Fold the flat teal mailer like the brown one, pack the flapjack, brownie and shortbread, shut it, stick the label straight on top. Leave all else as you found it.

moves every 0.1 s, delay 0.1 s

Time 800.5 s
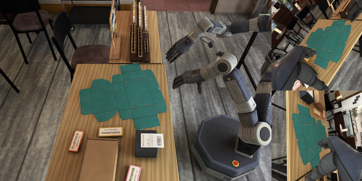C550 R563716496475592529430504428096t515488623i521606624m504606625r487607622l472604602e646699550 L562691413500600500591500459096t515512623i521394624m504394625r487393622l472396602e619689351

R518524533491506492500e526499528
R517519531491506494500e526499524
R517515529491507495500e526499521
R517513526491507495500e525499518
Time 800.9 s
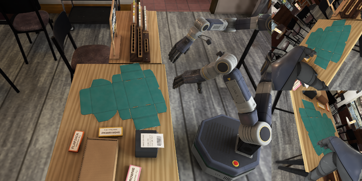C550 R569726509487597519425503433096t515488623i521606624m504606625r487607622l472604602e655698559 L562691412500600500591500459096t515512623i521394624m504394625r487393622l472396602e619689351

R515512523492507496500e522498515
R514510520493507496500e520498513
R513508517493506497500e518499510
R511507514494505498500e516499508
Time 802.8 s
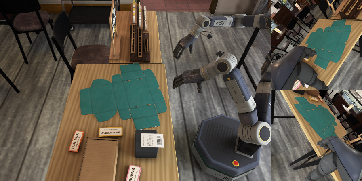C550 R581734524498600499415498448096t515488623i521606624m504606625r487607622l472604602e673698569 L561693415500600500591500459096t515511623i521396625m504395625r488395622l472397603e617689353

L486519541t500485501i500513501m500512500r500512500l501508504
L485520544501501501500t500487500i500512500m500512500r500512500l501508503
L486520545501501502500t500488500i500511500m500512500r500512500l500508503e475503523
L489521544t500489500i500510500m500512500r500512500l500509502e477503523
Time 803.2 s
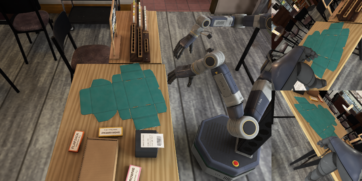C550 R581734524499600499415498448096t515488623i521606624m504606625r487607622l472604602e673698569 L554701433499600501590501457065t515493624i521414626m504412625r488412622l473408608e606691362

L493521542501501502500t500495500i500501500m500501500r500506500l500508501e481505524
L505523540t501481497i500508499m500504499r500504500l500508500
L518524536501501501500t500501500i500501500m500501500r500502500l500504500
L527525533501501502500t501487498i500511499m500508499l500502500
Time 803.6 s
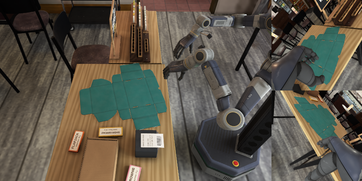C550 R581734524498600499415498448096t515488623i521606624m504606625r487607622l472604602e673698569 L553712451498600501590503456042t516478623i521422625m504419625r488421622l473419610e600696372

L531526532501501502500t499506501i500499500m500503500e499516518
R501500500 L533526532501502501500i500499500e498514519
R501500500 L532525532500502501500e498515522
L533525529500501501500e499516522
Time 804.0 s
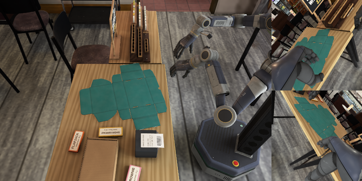C550 R581734524498600499415498448096t515488623i521606624m504606625r487607622l472604602e673698569 L566723466496600502589505454043t515482624i521424625m504423625r488422622l473420610e599703381

L537524525501501501500e502516520
L542520517e506516516
L547517510500501501500e508515513
L549516506500501501500e509515512
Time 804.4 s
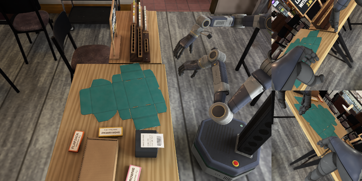C550 R581734524498600499415498448096t515488623i521606624m504606625r487607622l472604602e673698569 L583733476494600503588507453045t515483624i521423625m504423625r488422622l473420610e601710388

L550516505e509516513
L549516505500501500500e509515516
L549516505e509515518
L550516505500501501500
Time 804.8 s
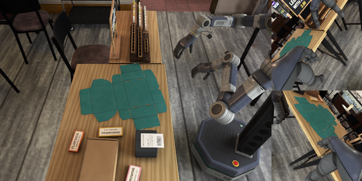C550 R581734524498600499415498448096t515488623i521606624m504606625r487607622l472604602e673698569 L605740479493600504587508452045t515483624i521423625m504423625r488422622l473420610e606717395

L548515505
L539512503
L528509502
L514505501
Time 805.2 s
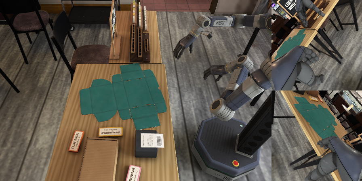C550 R581734524498600499415498448096t515488623i521606624m504606625r487607622l472604602e673698569 L622746480492600504587509451045t515483624i521423625m504423625r488422622l473420610e610722402

L504501500501501500500
hold
L500499499500500500500
L501500499
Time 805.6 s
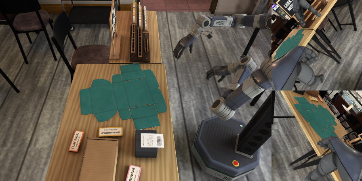C550 R581734524498600499415498448096t515488623i521606624m504606625r487607622l472604602e673698569 L625747481492600505587509451045t515483624i521423625m504423625r488422622l473420610e611723403

hold
hold
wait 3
B502500502
B509501509
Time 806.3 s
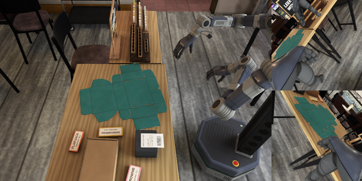C550 R581734524498600499415498448096t515488623i521606624m504606625r487607622l472604602e673698569 L625747481492600504587509451045t515483624i521423625m504423625r488422622l473420610e611723404

B519502520
R498501499 B529504530
B538505539
B545506545
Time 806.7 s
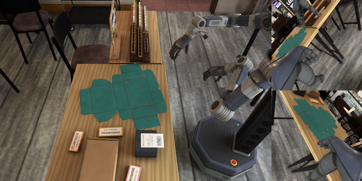C550 R568734519498600499419498442096t515488623i521606624m504606625r487607622l472604602e651698570 L615747479491600504590509457045t515483624i521423625m504423625r488422622l473420610e604723400

B550506551
B553507555
B554508556
B554508556
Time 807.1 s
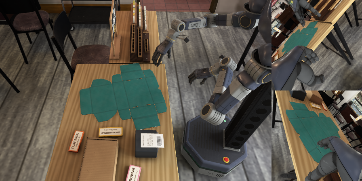C550 R536734504499600498429498430096t515488623i521606624m504606625r487607622l472604602e610698568 L589747472491600502596509472045t515483624i521423625m504423625r488422622l473420610e591723392

B552508554
B548507550
B542506543
B535504536
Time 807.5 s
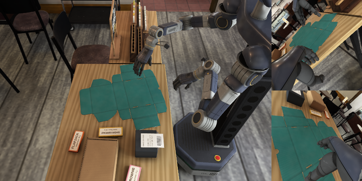C550 R510735486499600498440498420096t515488623i521606624m504606625r487607622l472604602e580698562 L567747462491600501599509486045t515483624i521423625m504423625r488422622l473420610e583723385

B527503527
B517502518
B507501508
hold
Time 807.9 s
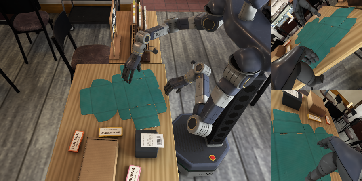C550 R495735473499600498447498415096t515488623i521606624m504606625r487607622l472604602e558698555 L554747454491600500600509495045t515483624i521423625m504423625r488422622l473420610e577723379

hold
hold
hold
hold
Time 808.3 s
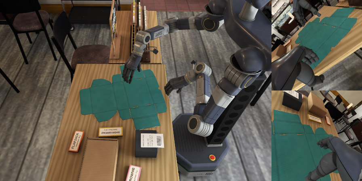C550 R497734473499600498447498415096t515488623i521606624m504606625r487607622l472604602e558698554 L556747454491600500599509495045t515483624i521423625m504423625r488422622l473420610e577723379

hold
hold
hold
hold
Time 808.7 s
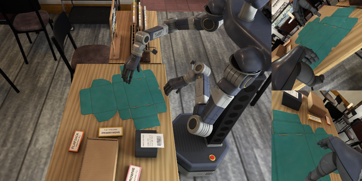C550 R496734473499600498447498415096t515488623i521606624m504606625r487607622l472604602e558698554 L555747454491600500599509495045t515483624i521423625m504423625r488422622l473420610e577723379

R502514500 L501502500500500501500
R503529501 L502504499500500502500
R503538501 L503507499500500504500
R504542501e511517495 L503510500501500505500
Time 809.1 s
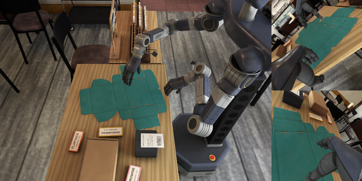C550 R497743473499600498447498415096t515488623i521606624m504606625r487607622l472604602e562703553 L555749454489599500599511495045t515483624i521423625m504423625r488422622l473420610e577722378

R503537501e509513496 L504511500501500505500
R502528501 L504511499500500505500
R502519500 L503508499500500504500
R502513500 L502505500500501503500
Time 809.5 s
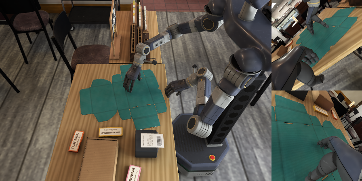C550 R497758473499600498447498415096t515488623i521606624m504606625r487607622l472604602e565708552 L556753454481598501598519495045t515483624i521423625m504423625r488422622l473420610e575721377

R501506500
R501505500
hold
hold
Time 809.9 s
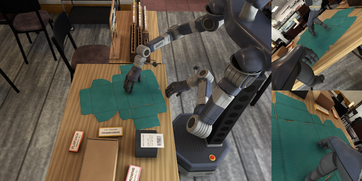C550 R497759473498600498447497415096t515487623i521606624m504606625r487607622l472604602e566709551 L556754454479598501598521495045t515483624i521423625m504423625r488422622l473420610e575721377

R510505500501503499500 L502502499501500502500
R521505500501507499500m499501501 L503505499501500504500
R529505499501508498500 L504507500500499506500
R533505499501509498500t505501501m501496502 L506508500500499507500
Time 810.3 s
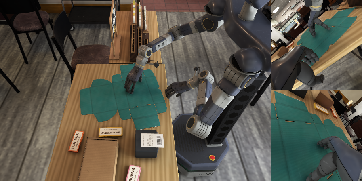C550 R502759473498600498442497419096t511488623i521606624m502611624r487607622l472604602e572712553 L557756454475597502597525495045t515483624i521423625m504423625r488422622l473420610e574721377

R535505499501510499500t506501501m502494502e528514502 L506509500500500507500
R534505499500510499500t507501501m502492502 L505509500500500507500
R530504499500509498500m502491502 L504507500500500506500
R525504499500507498500t508500501m502491502 L504505500501501504500
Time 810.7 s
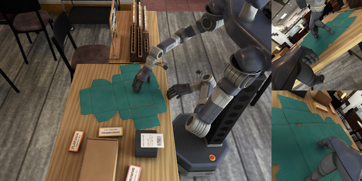C550 R515759473497600498431497428096t511488623i521606624m503610625r487607622l472604602e584718553 L558760454465594502594535496045t515483624i521423625m504423625r488422622l473420610e574721379

R516505499500504499500t508500500m502491501 L502503500
Rm502491501 L501501500500500501500
Rm501491501
Rt505501501
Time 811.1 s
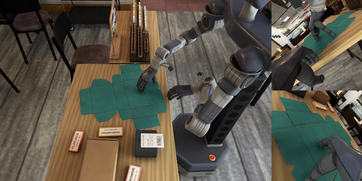C550 R519759473497600498427497432096t516487622i521606624m504607625r487607622l472604602e588720552 L559761454462593502592538495045t515483624i521423625m504423625r488422622l473420610e574721379

R504503500t505502501 L501497500
R504495500 L501484499
R501486501501501498500 L498471498500500499500
R491482505501504499500t499500500m500501500 L486473493500498497500
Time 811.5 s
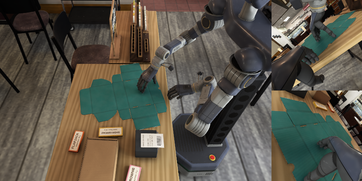C550 R520758473498600499427498431096t520489623i521606624m505601626r487607622l472604602e586720552 L559756454463593502593538495045t515483624i521423625m504423625r488422622l473420610e573721379

R482484508501506498500t496499500m499505500 L472482488500497494500
R474490512501508498500t495499500m499506499 L461490483501496492500
R469494514501510498500 L455496480501496491500
R468496515501510497500e478489499 L454498480501496490500
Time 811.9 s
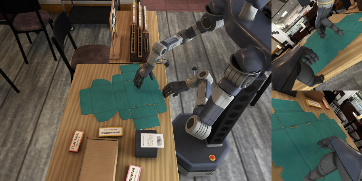C550 R511752477501600500421501439096t516488623i521606624m504605626r487607622l472604602e579717552 L545749448472596501596528500045t515483624i521423625m504423625r488422622l473420610e573715369

R468496515502510497500e477488499 L454498480501495490500
R468496516502510498500e478489498 L454499480501495490500
R468497516501510498500e479489497 L454499479501496490500
R468496516501511498500e479488496 L454499479501496491500
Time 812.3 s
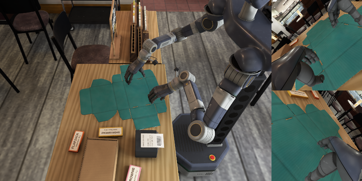C550 R496751484506600502412506452096t515488623i521606624m504606625r487607622l472604602e569712551 L525749439488599501599512507045t515483624i521423625m504423625r488422622l473420610e573710363

R468496515502511498500e479487495 L454499479501495491500
R469496515502510498500e479486494 L454499480501495490500
R469497515502510498500 L454499480501495490500
R469498515501510498500 L454499480501495491500
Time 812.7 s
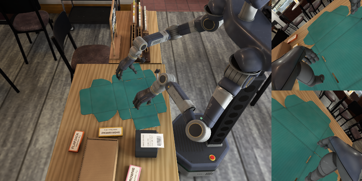C550 R482749491511599503406511467096t515488623i521606624m504606625r487607622l472604602e559706548 L504749430504600502599496514045t515483624i521423625m504423625r488422622l473420610e566704363

R471500513501508498500 L454499480501496491500e477482509
R478509508501505499500 L456502481501496491500e476481511
R486517502 L460506482501496493500e478485515
R494517500500501501500 L474514488500497496500
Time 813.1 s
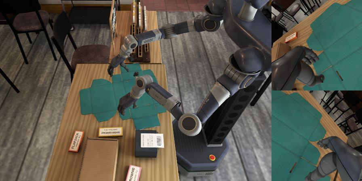C550 R470752496514599503404515477096t515488623i521606624m504606625r487607622l472604602e553703544 L485750421518598504596481520045t515483624i521423625m504423625r488422622l473420610e556697368

R499513500 L488521495
R502509500 L497520498
R502507500 L501514499
L502507499
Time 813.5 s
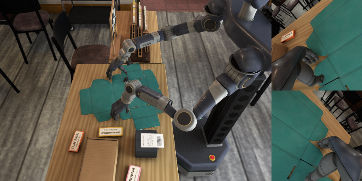C550 R469757495513599503403514478096t515488623i521606624m504606625r487607622l472604602e554704542 L479757419521598505595479522045t515483624i521423625m504423625r488422622l473420610e555699371

L502504500
Li500499500
hold
R503503500 Li500497501
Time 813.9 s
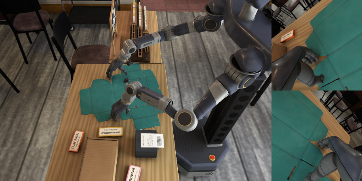C550 R469757495512599503403512478096t515488623i521606624m504605625r487607622l472604602e554704542 L479758419519598505596480522044t515483624i521425625m504423625r488422622l473420610e555699371

R509503501m501501501 L505503501
R515503503501501498500m501501501 L508503501500501499500
R521503504501503498500 L512504503500502499500i501497501
R525503504500505498500m500495502e514508509 L515505504500503498500
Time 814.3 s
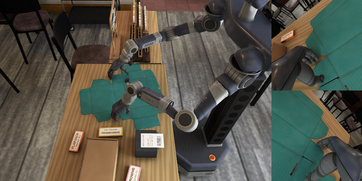C550 R473757496512599503403512480096t515488623i521607624m505611624r487607622l472604602e558707545 L480757419518598505596481521047t515483624i521420626m504423625r488422622l473420610e556700370

R526503504500505498500m500494502 L516505505500505498500
R526503504500505498500m500493502 L516505505500506498500i500503500
R526503504500505497500m500492502 L516505505500506498500i500505499
R525503504500505497500i500499500m500492501 L515505505499506497500e503500496
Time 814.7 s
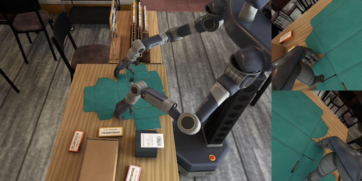C550 R484757498512599501401512487096t515488623i521606624m504610625r487607622l472604602e566712548 L485757421518598503597482513047t515483624i521419626m504423625r488422622l473420610e559701368

R525503504501505497500m500491501 L515505505499506497500i500505500e502499496
R525503505501505498500i500499500 L515504505500506498500i500504500
R524503504500504498500m499492501 L513504504500505498500m500499501
R520503503500504497500e511504503 L511504503500504498500
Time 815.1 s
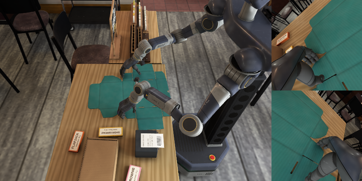C550 R492757499511599501401511494096t515488623i521605624m505607625r487607622l472604602e572715549 L489758422519598502598481506046t515483624i521422625m504423625r488422622l473420610e560701366

R512503502m499494502
Ri500501500
R503503501
hold
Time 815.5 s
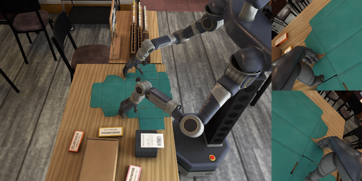C550 R495757500512599500401512496096t515488623i521606624m504606626r487607622l472604602e576716550 L491758423519598501598481504045t515483624i521424625m504422625r488422622l473420610e561702365

Rm500495501
R502496500500500498500 L503495501i500501501m500501500
R501486499500499498500 L503482502i500500501
R503483493500494500500m500498500 L512478507500501502500
R510490486499489502500m500504499 L530485515500502506500i500499500m500499500
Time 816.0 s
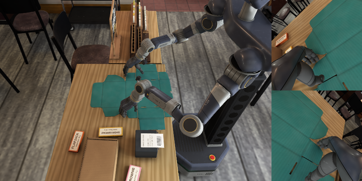C550 R495754499513599501401513494096t515488623i521606624m504601626r487607622l472604602e574715551 L492753424520598501598480504045t515483624i521424626m504423625r488422622l473420610e561701364

R516497482499485503500m500505499 L543492520500501508500m500499500e516511493
R518500480499484503500 L547495523500501509500i500499499e516512496
R517501480498484503500 L547497523500502509500e515514500
R516502481498483503500 L547498523500502508500e513515503
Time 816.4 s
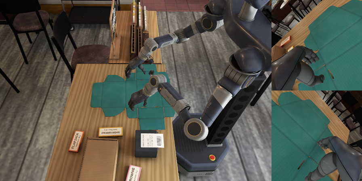C550 R502753491509600502404509472096t515488623i521606624m504606625r487607622l472604602e578716552 L509750433507600501600493501046t515483624i521423625m504422625r488422622l473420610e569706362

R516502481499483503500 L546498523500502508500e510514506
R517502481499484503500 L546497523500502508500e507513509
R517502480498484502500 L547497523500502508500e504513513
R517501480498484502500 L547497522500501509500e501514517
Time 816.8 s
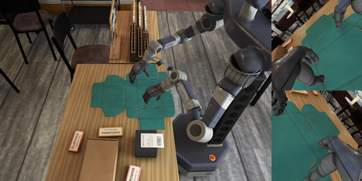C550 R508754483504600501414504449096t515488623i521606624m504606625r487607622l472604602e581717553 L529749443494600501600506499046t515483624i521423625m504422625r488422622l473420610e572712366

R517501481498484503500 L546498522500501509500e499514522
R516502482498484503500 L546498522500502509500
R513505485499487502500 L543506517499501510500
R508510491500493501500 L537518509500500513500
